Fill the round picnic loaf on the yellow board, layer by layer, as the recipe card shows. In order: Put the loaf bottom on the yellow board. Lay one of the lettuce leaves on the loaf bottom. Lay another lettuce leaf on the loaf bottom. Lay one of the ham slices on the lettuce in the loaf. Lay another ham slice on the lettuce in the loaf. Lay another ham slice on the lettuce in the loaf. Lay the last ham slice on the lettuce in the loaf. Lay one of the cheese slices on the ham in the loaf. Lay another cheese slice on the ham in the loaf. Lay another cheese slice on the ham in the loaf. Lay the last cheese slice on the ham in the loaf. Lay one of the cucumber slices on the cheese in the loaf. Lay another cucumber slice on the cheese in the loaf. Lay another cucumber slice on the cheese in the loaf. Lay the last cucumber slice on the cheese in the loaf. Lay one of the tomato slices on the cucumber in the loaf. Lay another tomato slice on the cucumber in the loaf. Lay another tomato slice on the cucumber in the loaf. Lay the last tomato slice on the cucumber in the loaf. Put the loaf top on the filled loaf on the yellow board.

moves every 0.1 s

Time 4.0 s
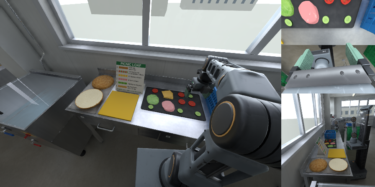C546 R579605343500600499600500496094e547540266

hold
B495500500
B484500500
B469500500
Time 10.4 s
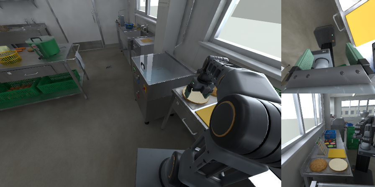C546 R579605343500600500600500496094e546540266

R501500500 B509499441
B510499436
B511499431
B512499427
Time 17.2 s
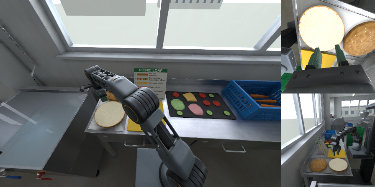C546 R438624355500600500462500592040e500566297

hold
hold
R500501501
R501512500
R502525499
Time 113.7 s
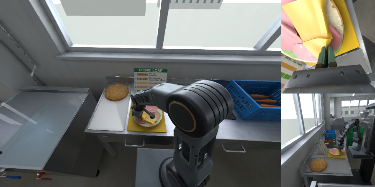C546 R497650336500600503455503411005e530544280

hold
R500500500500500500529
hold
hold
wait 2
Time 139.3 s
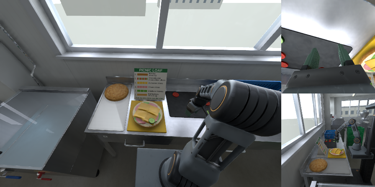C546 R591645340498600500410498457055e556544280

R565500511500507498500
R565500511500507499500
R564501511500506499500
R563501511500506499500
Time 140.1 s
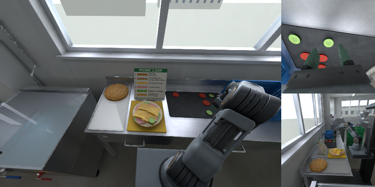C546 R636646348499600500404499472055e581560294

hold
hold
hold
R498512504
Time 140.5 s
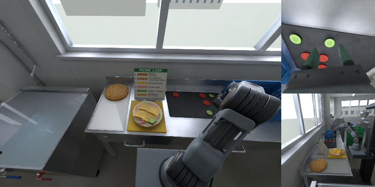C546 R636646349500600500404500472055e581560294

R496525508
R495531509
R495531507
R497527504
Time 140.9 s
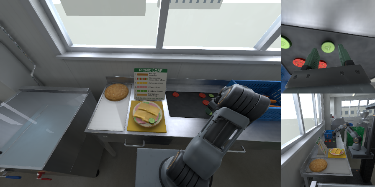C546 R634659352499600500404499472055e584565299

R499522502
R500512501
hold
R500500500500500500485
hold
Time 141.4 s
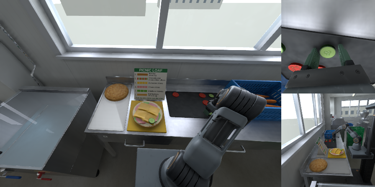C546 R634664352499600500404499472055e585568301

hold
hold
hold
R500500500500500500497
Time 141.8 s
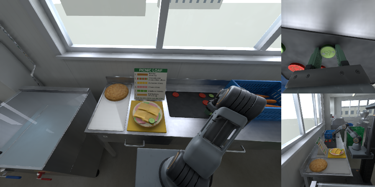C546 R634664352499600500404499472041e585568301

hold
hold
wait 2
R499489500
R496477500
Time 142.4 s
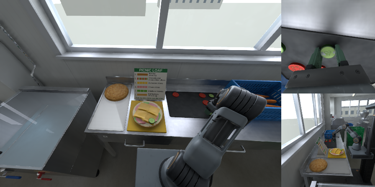C546 R634662352499600500404499472039e584567300

R487465500
R476460500500499500500
R462466500500494500500
R450478500500490500500
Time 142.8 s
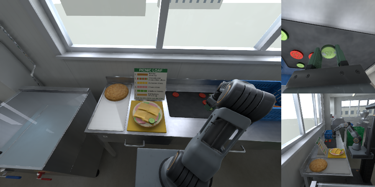C546 R623647352500600500405500469039e575557295

R443490501500486500500
R439497501500484501500
R437500501500483501500
R437501501500483500500
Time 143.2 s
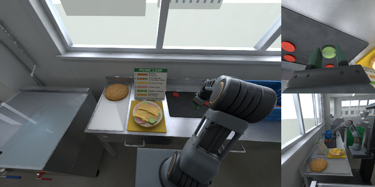C546 R601644352500600500413500451039e562549290

R437501501499483500500
R436500501499483501500
R436500500500483501500
R436501500500482501500
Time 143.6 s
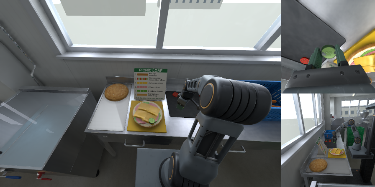C546 R570644352500600500431500428039e551545285

R436501501500482501500
R438500501500483501500
R442500501500485501500
R448502501500486501500
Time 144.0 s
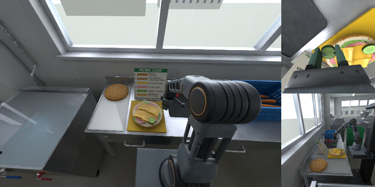C546 R543644352500600500451500413039e543544284

R462508501500490501500
R477513500500494501500
R489517500500497501500
R496517501
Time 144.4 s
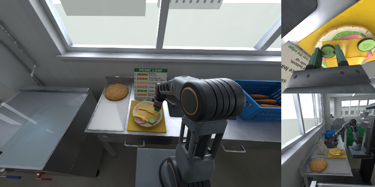C546 R531649352500600500461500408039e540546287

R499511501
hold
hold
hold
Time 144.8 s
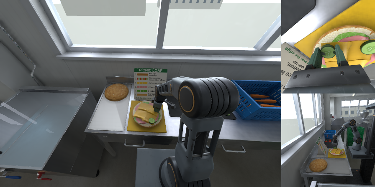C546 R531652352499600500461499408039e539546289

R500500500500500500512
hold
hold
hold
hold
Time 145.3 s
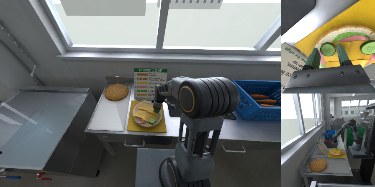C546 R531652352499600500461499408051e539546289

hold
hold
hold
R504488500
R511478500500499500504
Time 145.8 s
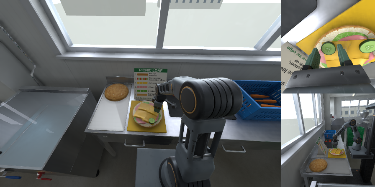C546 R532648352499600500461500408051e540546287

R533482499500498500500
R555494499500497499500
R566500499500496499500
R569501499500495500500
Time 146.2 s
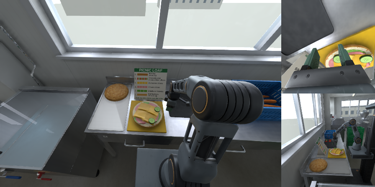C546 R556645352499600500466500406055e546545284

R569501499499495500500
R569500499499495499500
R569500498500495499500
R569501499500495499500
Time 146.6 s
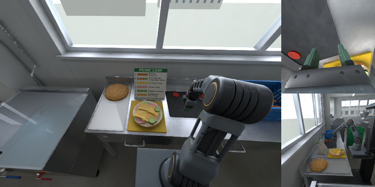C546 R586645352499600500473499404055e556547288

R569501499500495499500
R569501499500495499500
R569500499500495499500
R569501499500495499500
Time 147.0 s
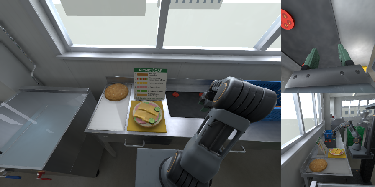C546 R616645352499600500481499402055e569553292

R569501499500495499500
R569501499500495499500
R569501499500496499500
R568501499500496499500
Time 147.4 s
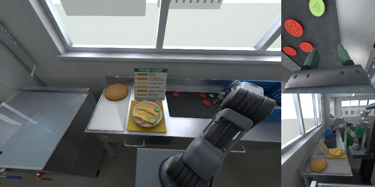C546 R645645351499600499488499401055e585565297

R563501499500495499500
R558501499500496499500
R547501500500497499500
R535501500500497500500
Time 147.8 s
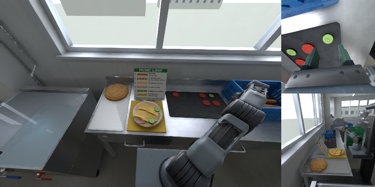C546 R668645351499600499494499400055e600585300

R521501500
hold
hold
R500500501500500499500
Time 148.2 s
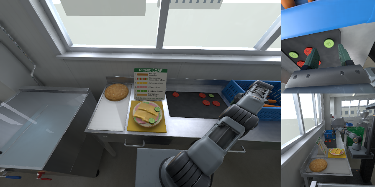C546 R672645351499600499495499400055e604595301

hold
hold
R497508500
R492520500
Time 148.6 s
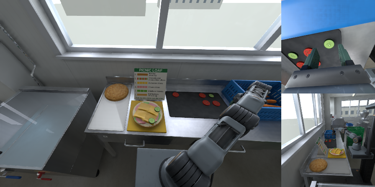C546 R671648351500600499495499400055e604594301

R489528500
R490531500
R493528500
R497524500
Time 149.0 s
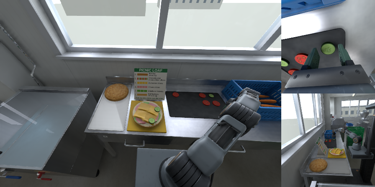C546 R667661351500600499494499400055e602590301

R499516500
hold
hold
R500500500500500500485
hold
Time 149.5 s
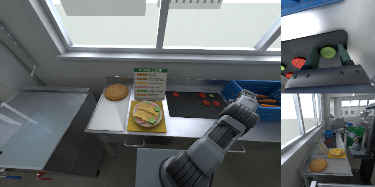C546 R667664351500600499494499400055e602592302

hold
hold
hold
hold
